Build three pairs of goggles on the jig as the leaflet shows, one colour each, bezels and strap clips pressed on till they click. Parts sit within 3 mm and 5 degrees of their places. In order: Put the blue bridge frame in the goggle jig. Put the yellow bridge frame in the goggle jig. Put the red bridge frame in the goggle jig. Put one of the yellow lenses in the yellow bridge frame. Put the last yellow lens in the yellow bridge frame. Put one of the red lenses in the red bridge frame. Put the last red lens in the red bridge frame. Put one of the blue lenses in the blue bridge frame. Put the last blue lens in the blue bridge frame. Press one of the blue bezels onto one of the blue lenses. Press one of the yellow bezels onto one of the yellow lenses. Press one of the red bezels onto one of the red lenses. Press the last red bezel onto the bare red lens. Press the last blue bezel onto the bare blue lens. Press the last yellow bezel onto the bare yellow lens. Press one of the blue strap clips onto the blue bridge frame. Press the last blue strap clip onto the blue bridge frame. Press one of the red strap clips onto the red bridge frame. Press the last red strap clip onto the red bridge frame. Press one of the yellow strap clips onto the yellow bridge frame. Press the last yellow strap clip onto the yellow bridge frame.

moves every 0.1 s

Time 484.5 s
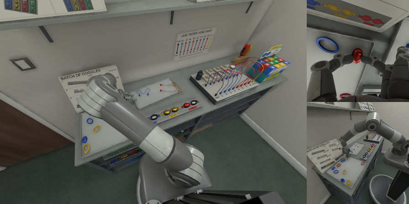C551 R437681392510599507583488555019t500476658i530614666m500518660r470614666e461564307

R500487500i500495504r500492505
R500492500t500506497i500494504r500492505
Rm500492496r500492505
Rr500492505
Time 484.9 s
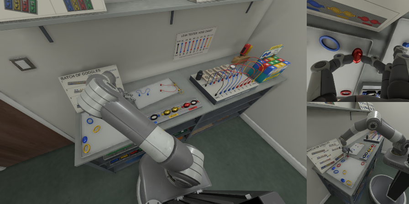C551 R437678391510599507583488555019t500476658i530607671m500518661r470604672e462562307

Ri500497502r500492504
R501497500
R505486500500498500500
R511475500500495500500r500497501
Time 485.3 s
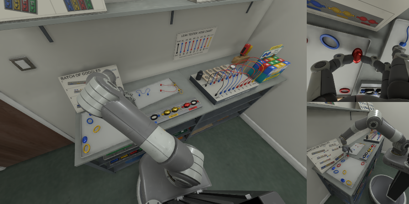C551 R438674392510599507581488557019t500476658i530605672m500518661r470597675e463560306

R526473500500491500500e517476493
R541477501500487500500e523472495
R549485502500486500500
R552491502500487500500
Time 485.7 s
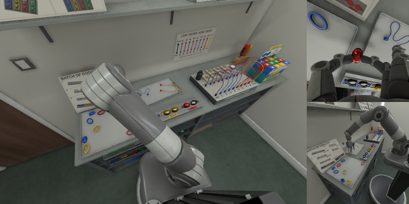C551 R457666392508599509569488572019t500476658i530605672m500518661r470595676e473548304

R553496502499487499500
R553498501499486499500
R553499502500486500500
R553499502500487500500
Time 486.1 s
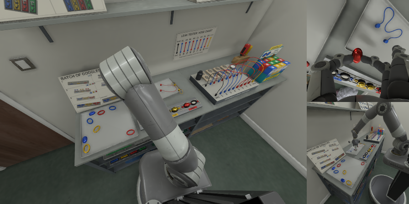C551 R480665393505599510551488585019t500476658i530605672m500518661r470595676e487539307

R553500501500487499500
R553500501500487499500
R553500502500487500500
R554499502500486500500
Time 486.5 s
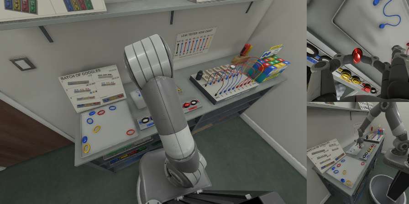C551 R504665394503599512532488594019t500476658i530605672m500518661r470595676e501533310

R553500501499486500500
R553500502500487500500
R553500502500487500500
R553499502500487499500
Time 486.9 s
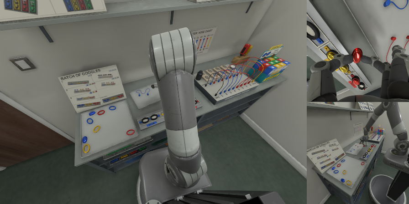C551 R528665395501599512511488599019t500476658i530605672m500518661r470595676e514531313

R553500501500487499500e523500508
R553500501500487500500e524501509
R553500502500486500500
R553500502500486500500
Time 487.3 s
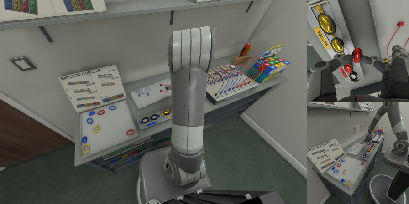C551 R552665396498599512490488599019t500476658i530605672m500518661r470595676e526531317

R553500502500487500500
R553501502500487499500
R553504502500486499500
R552508502500486500500
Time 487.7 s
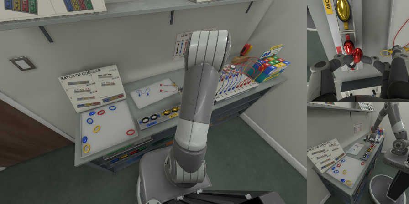C551 R575666397496599511469489594019t500476658i530605672m500518661r470595676e538534323

R546514502500487500500
R538518501501487500500
R523519500501489500500
R510517500500493499500
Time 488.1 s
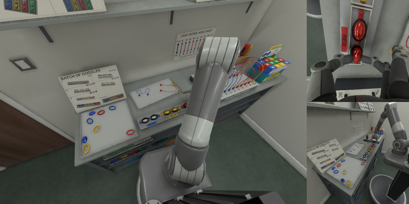C551 R589674397494599510452488587019t500476658i530605672m500518661r470595676e550540329

R503510500500497499500t500505498m500491495
R500503500501499500500
hold
hold
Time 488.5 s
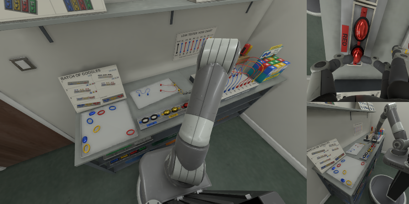C551 R590676397494599511450488586019t500476658i530605672m500518660r470595676e552541330

R500501501500501500500
R501503501500502500500
R501503500
R500503500
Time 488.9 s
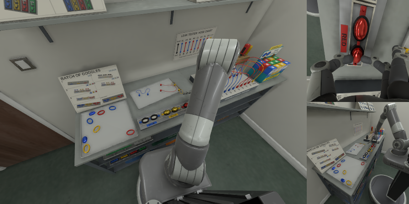C551 R590677398494599511452488587019t500476658i530605672m500518660r470595676e552541331

R500503500
R500503500
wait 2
Rt500504499m500493497
Rt500501500m500498499
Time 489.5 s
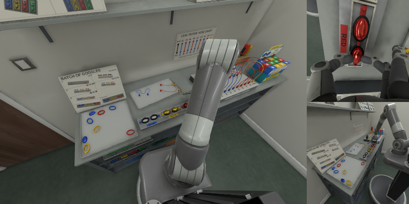C551 R590677398494599511452488587019t500476658i530605672m500518660r470595676e552542331

Rt500499500m500501500
Rt500497500m500502500
Rt500496500m500504500
Rt500495500m500505500
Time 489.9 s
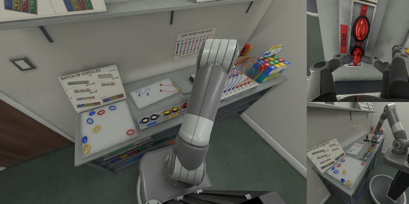C551 R590678398494599511452488587023t500474658i530605672m500520660r470595676e552542331

Rt500489500i500510493m500513500r500514493
Rt500489502i500514489m500515502r500517491
Ri500514489r500517490
Ri500511491r500516489
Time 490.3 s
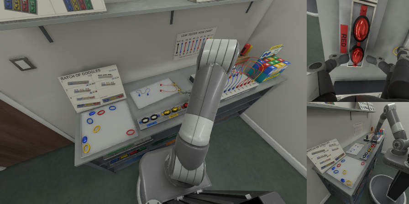C551 R590678398494599511452488587047t500464659i530616664m500534662r470611668e552542331

Ri500508494r500513490
R500499500
Ri500502498r500504497
Rr500505496
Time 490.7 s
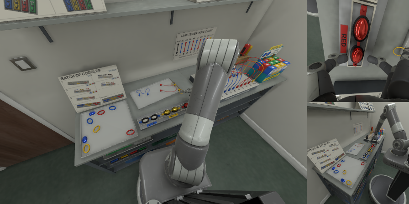C551 R590677398494599511452488587051t500462660i530624658m500536662r470621660e552542331

R499498500r500504496
R493490499500499500500
R485482498499497500500
R469485496499494500500r500503497e481488489
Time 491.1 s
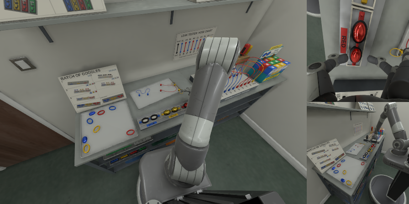C551 R587673397494599510450488586051t500462660i530624657m500536662r470622660e550539329

R455492495500491500500r500503497e477488489
R448497495500489499500r500505496e479489488
R447498494499489500500e481491489
R448499494499489500500r500503497
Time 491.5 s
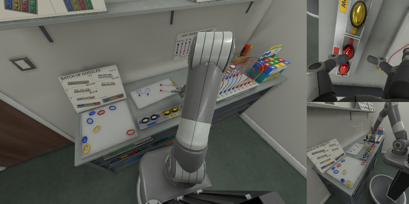C551 R565671395493599509437488577051t500462660i530624657m500536662r470624657e540534323

R448500494499489500500
R448500494499489500500
R448500494500489500500
R448500494500489500500
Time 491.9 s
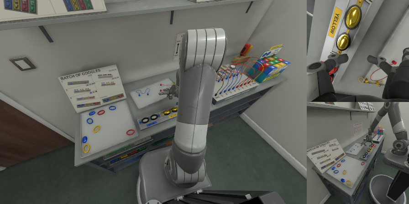C551 R541671392492599507425489565051t500462660i530624657m500536662r470625657e533531319

R448500494499489500500
R448500494499489500500
R448500494500489500500
R448500494500489500500
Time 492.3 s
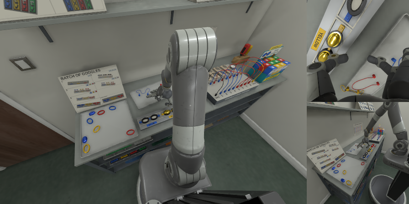C551 R518671389492600505415490551051t500462660i530624657m500536662r470625657e525531317

R448500494500489500500
R448500494500489501500
R448499494500489501500
R448500494499489500500e479504500
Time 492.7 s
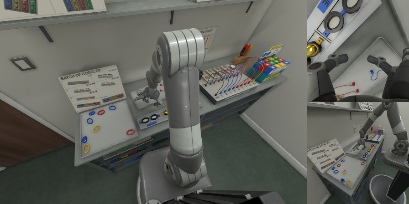C551 R495671386491600504407490536051t500462660i530624657m500536662r470625657e518531316

R448500494499489500500
R447500495500489500500
R448500494500489500500
R448500494500489500500
